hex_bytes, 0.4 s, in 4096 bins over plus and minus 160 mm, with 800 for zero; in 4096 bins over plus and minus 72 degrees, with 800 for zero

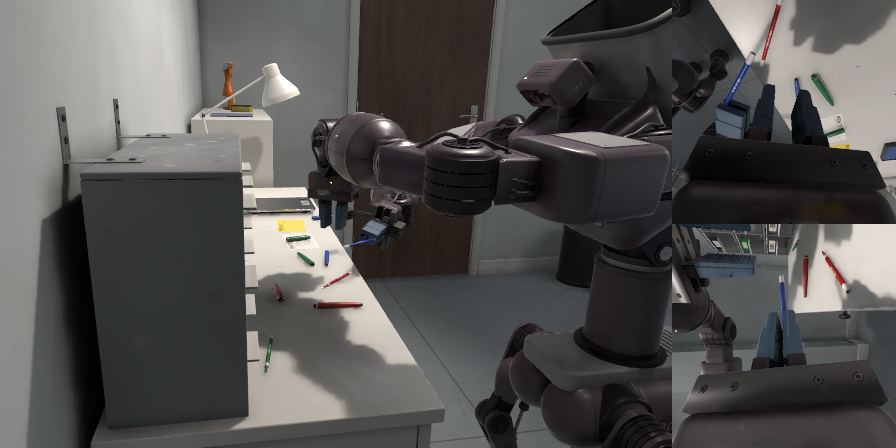R 81 314 1041, -45 10 -89, -18 97 19, 5. L 1 276 1011, 1 100 0, -93 1 37, 22. Camera 392, 1 27 96, 100 -2 0

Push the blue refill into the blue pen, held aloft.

7069756928037F57FCFF55F692697A7F57FE5CABA1
